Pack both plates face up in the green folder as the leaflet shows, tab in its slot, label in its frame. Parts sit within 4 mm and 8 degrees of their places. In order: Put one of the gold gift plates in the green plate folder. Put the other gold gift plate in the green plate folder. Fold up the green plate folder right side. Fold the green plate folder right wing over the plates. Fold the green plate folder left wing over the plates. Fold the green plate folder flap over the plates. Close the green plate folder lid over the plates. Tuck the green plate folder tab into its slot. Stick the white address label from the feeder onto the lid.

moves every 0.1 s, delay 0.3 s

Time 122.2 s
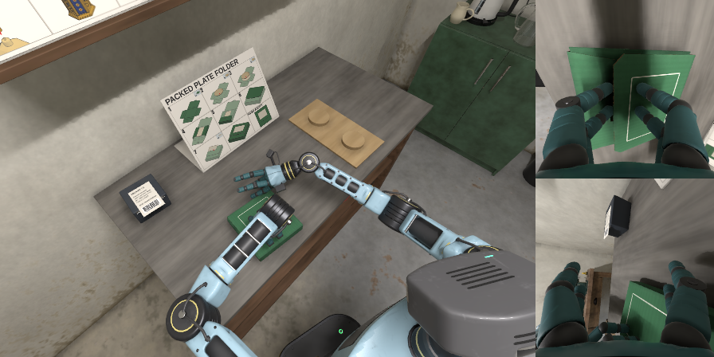C556 R480706383408534480525589537111t518433631i519566631m481565631r481434631e594695351 L494718350483596521438473573030t519523631i519477631m481477631r481523631e458674278

R501503499m500512495 Lm500505499
Lt500499501
Li500501500
Rm500511494 Lt500496499i500506498m500508498r500493498
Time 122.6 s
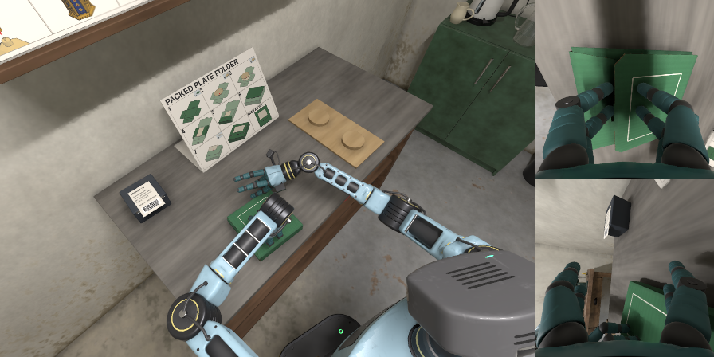C556 R480706383408534480526589537111t518433631i519566631m481565631r481434631e594694351 L494718350483597519437475574031t519524631i519477631m481478631r481524631e459674278

Li500507498
Lt500497499i500503499m500506498r500495499
L500503499t500498500i500501500m500505499r500497500
L500502498t500499500
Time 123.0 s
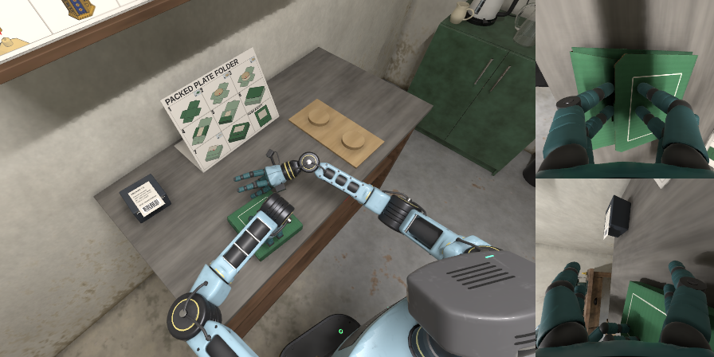C556 R480707383408535480526589537111t518433631i519566631m481566632r481434631e594694351 L494718350483597519437475574028t519524631i519479630m481478631r481523631e459674278

L501502498499499499500
L501503497498499498500i500501500m500504499
Rm500512494 L501503497497500497500r500498500
L501503498495500496500
hold
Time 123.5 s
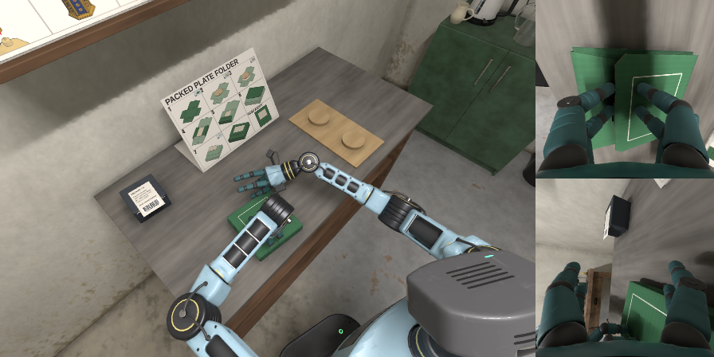C556 R480707383408535480526590536111t518433631i519566631m481566631r481434631e594694351 L495718350484597519437475574028t519524631i519480630m481478631r481523631e459674278

Lt500497500i500501500m500505499r500496500
L500504499i500502500
Rm500510495
Li500501500r500496499
